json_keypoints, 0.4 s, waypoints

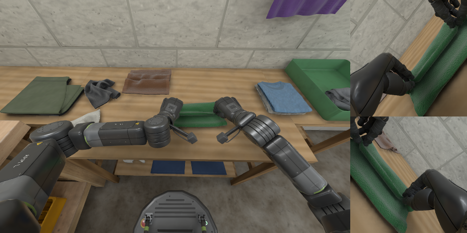R 497 -185 822, 47 1 -88, 81 39 44, 0, tips 14 40 125, 20 52 126, 4 51 126, -12 47 122, -28 49 109. L 495 -3 820, 46 1 -89, -83 36 -43, 0, tips 15 -39 125, 20 -54 127, 4 -54 127, -12 -47 122, -27 -49 109. Base. Head 0 46. Camera 141 -1 1273, 59 0 -81, 0 -100 0
{"right": {"points": [440.6, -187.1, 927.9, 488.9, -189.3, 817.6, 505.1, -181.5, 826.4], "thumb": [14.1, 39.7, 125.2], "index": [20.5, 51.7, 126.0], "middle": [4.1, 51.4, 126.2], "ring": [-12.4, 46.8, 121.9], "little": [-27.9, 48.9, 109.4]}, "left": {"points": [439.2, -3.6, 926.7, 486.2, 0.9, 816.0, 503.0, -6.5, 824.6], "thumb": [14.5, -38.9, 124.7], "index": [20.1, -54.4, 126.7], "middle": [3.8, -53.9, 126.8], "ring": [-12.5, -47.2, 121.6], "little": [-27.4, -49.1, 109.2]}, "base": [0.0, 0.0, 0.000], "head": [0.001, 0.799]}

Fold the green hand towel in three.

{"right": {"points": [439.0, -190.3, 923.5, 487.7, -194.0, 813.5, 504.0, -186.2, 822.2], "thumb": [18.2, 71.7, 110.6], "index": [19.3, 32.0, 117.8], "middle": [4.8, 42.2, 121.3], "ring": [-12.4, 46.7, 121.9], "little": [-27.8, 48.8, 109.4]}, "left": {"points": [438.6, -1.2, 923.9, 486.6, 4.3, 813.6, 503.0, -3.1, 822.2], "thumb": [18.9, -68.4, 111.3], "index": [19.1, -33.4, 117.7], "middle": [4.7, -42.5, 121.4], "ring": [-12.5, -47.1, 121.6], "little": [-28.0, -49.5, 109.5]}, "base": [-0.1, 0.0, 0.000], "head": [-0.002, 0.798]}
